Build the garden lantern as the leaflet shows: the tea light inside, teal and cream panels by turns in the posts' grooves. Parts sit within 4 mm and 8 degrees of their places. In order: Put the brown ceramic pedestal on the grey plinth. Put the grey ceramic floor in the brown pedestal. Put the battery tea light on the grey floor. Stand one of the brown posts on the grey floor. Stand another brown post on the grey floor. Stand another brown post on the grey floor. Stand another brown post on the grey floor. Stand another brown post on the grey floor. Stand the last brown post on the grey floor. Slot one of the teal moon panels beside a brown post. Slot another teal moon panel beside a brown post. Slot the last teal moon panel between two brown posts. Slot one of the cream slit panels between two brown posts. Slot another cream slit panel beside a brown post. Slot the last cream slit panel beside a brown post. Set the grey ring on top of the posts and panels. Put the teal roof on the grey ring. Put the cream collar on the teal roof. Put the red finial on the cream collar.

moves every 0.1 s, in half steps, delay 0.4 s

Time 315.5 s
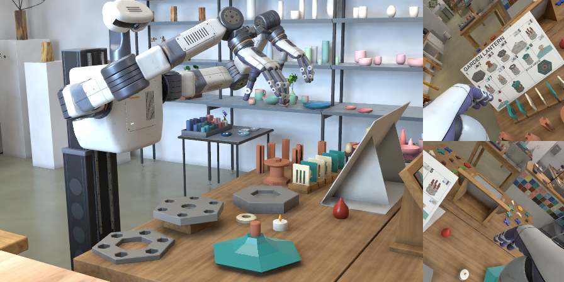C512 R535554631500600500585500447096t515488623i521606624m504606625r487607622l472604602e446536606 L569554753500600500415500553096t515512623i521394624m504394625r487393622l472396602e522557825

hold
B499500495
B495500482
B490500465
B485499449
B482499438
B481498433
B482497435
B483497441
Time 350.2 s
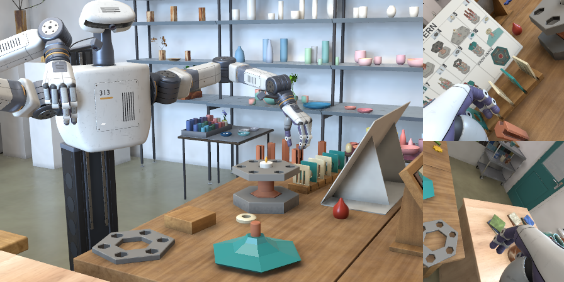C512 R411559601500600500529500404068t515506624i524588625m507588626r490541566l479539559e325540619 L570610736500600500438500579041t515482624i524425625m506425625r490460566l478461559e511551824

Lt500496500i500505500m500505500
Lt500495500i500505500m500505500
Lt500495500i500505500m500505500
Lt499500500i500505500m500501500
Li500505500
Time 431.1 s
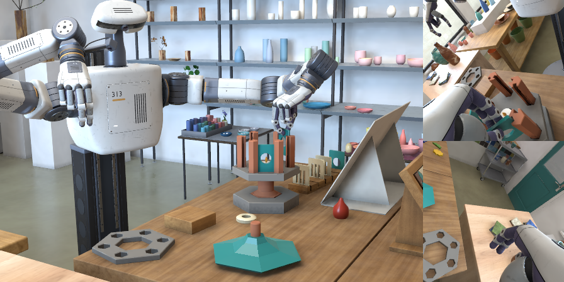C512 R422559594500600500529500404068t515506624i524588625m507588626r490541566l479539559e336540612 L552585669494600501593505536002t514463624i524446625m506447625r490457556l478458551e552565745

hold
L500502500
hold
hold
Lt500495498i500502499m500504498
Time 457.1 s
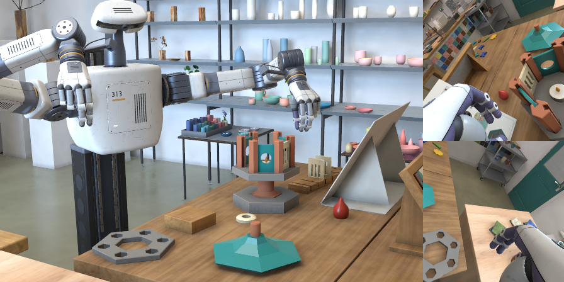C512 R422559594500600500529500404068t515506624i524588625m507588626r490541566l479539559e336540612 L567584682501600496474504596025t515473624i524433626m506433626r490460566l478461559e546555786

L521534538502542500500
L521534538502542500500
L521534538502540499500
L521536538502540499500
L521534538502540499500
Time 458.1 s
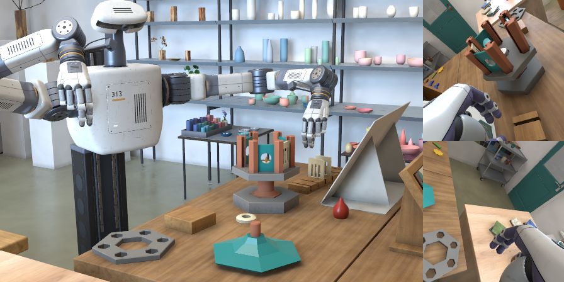C512 R422559594500600500529500404068t515506624i524588625m507588626r490541566l479539559e336540612 L577601702500600499542501591025t515473624i524433626m506433626r490460566l478461559e544560789

L515522524502512500500
L507512512
hold
hold
hold
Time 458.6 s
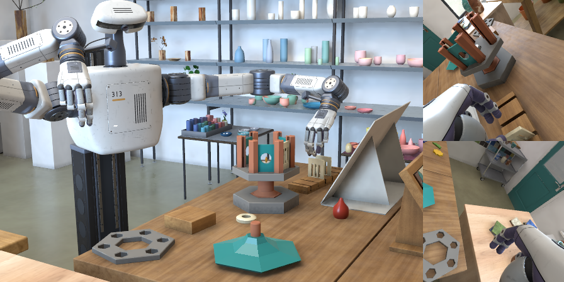C512 R422559594500600500529500404068t515506624i524588625m507588626r490541566l479539559e336540612 L583610712500600499563501578025t515473624i524433626m506433626r490460566l478461559e545561787

hold
L502512500t500496501i500507500m500505500
L502524500
L501532502t500495500i500507500m500505500
L502528500t500494500i500507500m500506500
L502522500t500494500i500507500m500505500
L500516500t500495500i500507500m500506500
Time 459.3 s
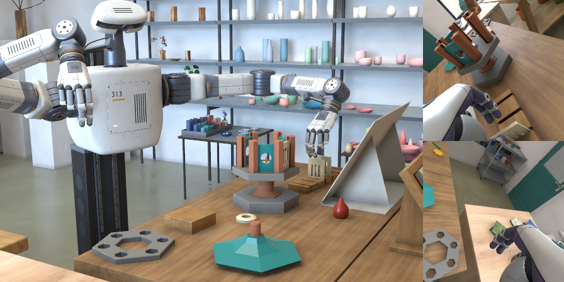C512 R422559594500600500529500404068t515506624i524588625m507588626r490541566l479539559e336540612 L584612713500600500564500577023t515473624i524435626m506434626r490460566l478461559e545561787

Lt500494499i500506499m500506499
L500504500t500499500i500503499m500506500
L500502500t500496498i499505498m500501499
Lt501491497i498506498m500501498r500500499l501500499
Lt501486496i498507498m500502498r500500497l501500497
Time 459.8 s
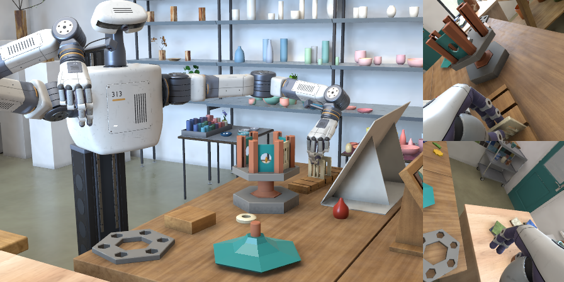C512 R422559594500600500529500404068t515506624i524588625m507588626r490541566l479539559e336540612 L584618714500600500564500577005t515465625i524446627m506443626r490460566l478461559e546562786

Lt501486496i498508497m500504498
Li498509497r500500497l501500497
Lt501488496r500500497l501499498
Ll501499498
L500492500r500500497l500500498
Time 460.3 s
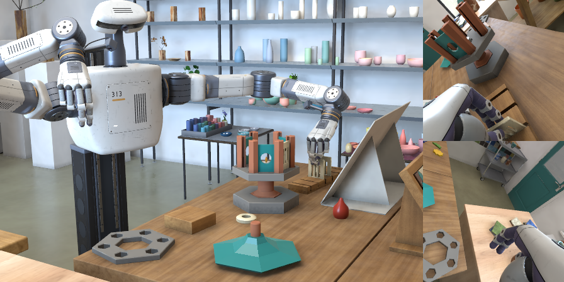C512 R422559594500600500529500404068t515506624i524588625m507588626r490541566l479539559e336540612 L584618714500600500564500577002t515464624i524447626m506446625r490460565l479461558e546562786

L500478500
L495458495r500499497l500500498
L486436488502502500500
L473420475500506500500
L460410461500508500500t502488496r499499498l500499499
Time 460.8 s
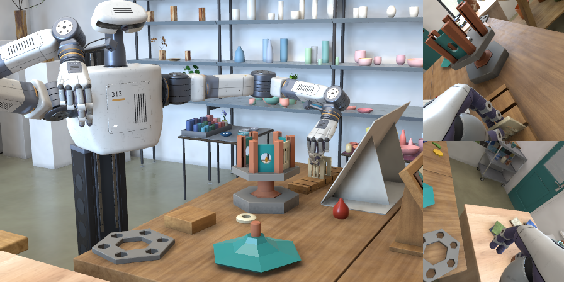C512 R422559594500600500529500404068t515506624i524588625m507588626r490541566l479539559e336540612 L584618714500600500564500577001t515463625i525447626m506446625r490460561l479460554e546562786

L450408452500512500500e507478479
L447408450500514500500e512474470
L445410447500514502500r500499499l500499499e513476464
L447410450500514502500e512476462
L445410447500516502500e514474452
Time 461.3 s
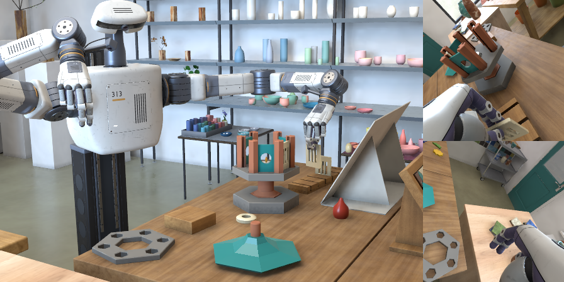C512 R422559594500600500529500404068t515506624i524588625m507588626r490541566l479539559e336540612 L579602709500600500566500575001t515463625i525448626m507445625r490459558l479460552e546560786

L445412447500516502500e510468451
L440418442499516504500
L433428438500516502500
L427448430500516502500
L420468424500516502500t503487496r500499500
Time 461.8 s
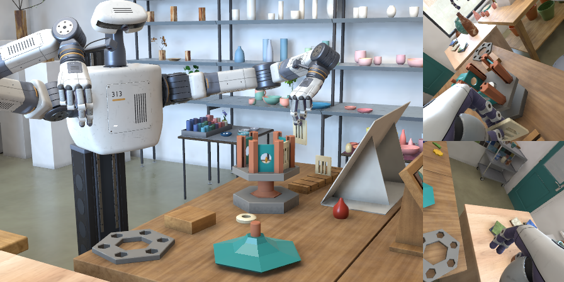C512 R422559594500600500529500404068t515506624i524588625m507588626r490541566l479539559e336540612 L566580697500600500575500566001t515463625i525448626m507445625r490458556l478458551e549554777

L418486422500514502500e504480435
L417496420500514502500e502482435
L420502424500512502500e500484434
L425506430500512502500
L436510441500508502500
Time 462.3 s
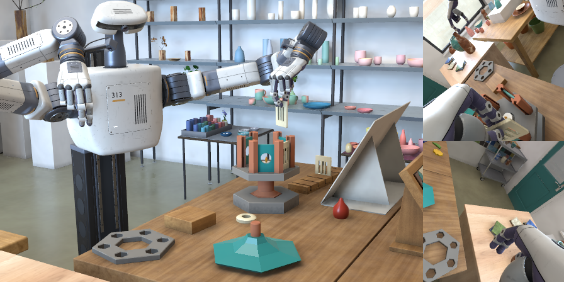C512 R422559594500600500529500404068t515506624i524588625m507588626r490541566l479539559e336540612 L549564680498600500583502555001t515463625i525448626m507445625r490458556l478458551e551547762

L447510450498506501500
L460510461
L470508472500502500500
L482506483
hold
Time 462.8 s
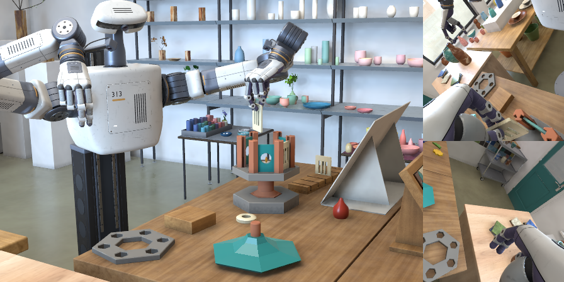C512 R422559594500600500529500404068t515506624i524588625m507588626r490541566l479539559e336540612 L530564662497600500589503546001t515463625i525448626m507445625r490457556l478458551e551544746

hold
Lt504487496m499505497
hold
hold
L500500500500494502500
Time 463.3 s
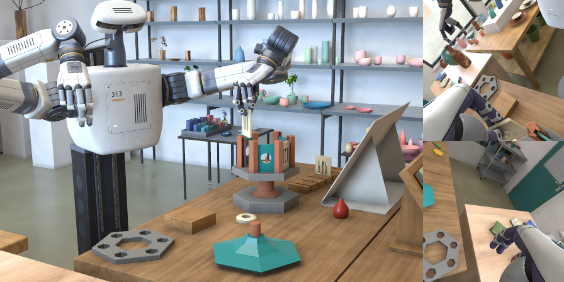C512 R422559594500600500529500404068t515506624i524588625m507588626r490541566l479539559e336540612 L523566656497600500589503545001t515463625i525448626m507445625r490457556l478458551e550544740

L500502500500490502500e501496513
L502502500500486502500
L502502500500486502500
L502506499
L500510498
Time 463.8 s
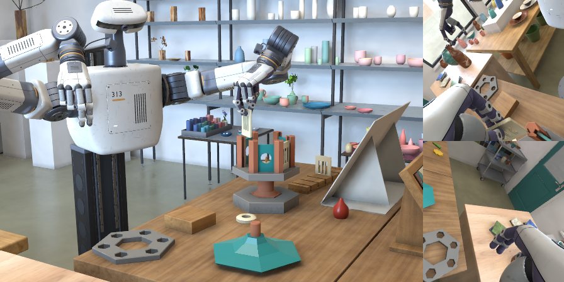C512 R422559594500600500529500404068t515506624i524588625m507588626r490541566l479539559e336540612 L523566656496600500589503546001t516463625i525448626m506446625r490457556l478458551e550544740

L500512500
L500512500
L500510502
hold
L500502500
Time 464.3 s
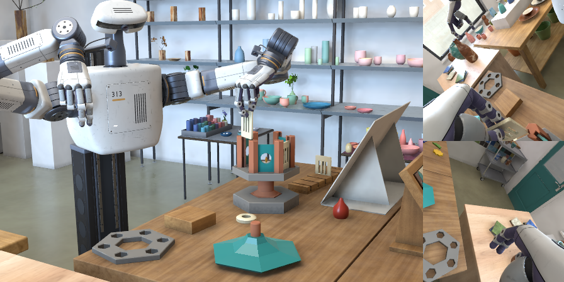C512 R422559594500600500529500404068t515506624i524588625m507588626r490541566l479539559e336540612 L524568656495600499584505553001t516463625i525448626m506446625r490457556l478458551e551544743

hold
hold
L500516500500500498500
L500536500
L500554500500498498500
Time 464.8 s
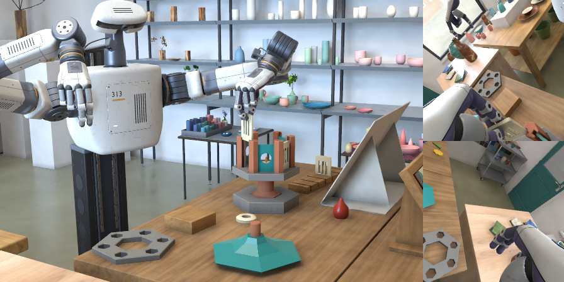C512 R422559594500600500529500404068t515506624i524588625m507588626r490541566l479539559e336540612 L524570656495600499584505553001t516463625i525448626m506446625r490457556l478458551e551545744

L502560500e504518509
L500562502e503518511
L500558500500500500500e503518505
L500548500
L502536500
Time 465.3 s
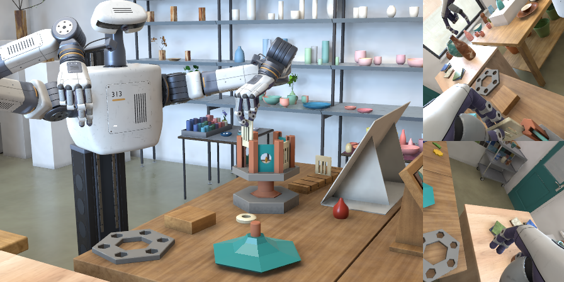C512 R422559594500600500529500404068t515506624i524588625m507588626r490541566l479539559e336540612 L524576656496600500584504554001t516463625i525448626m506446625r490457556l478458551e551548744

L500526500
L500516500
Li497509496m500504498
L500502500
hold
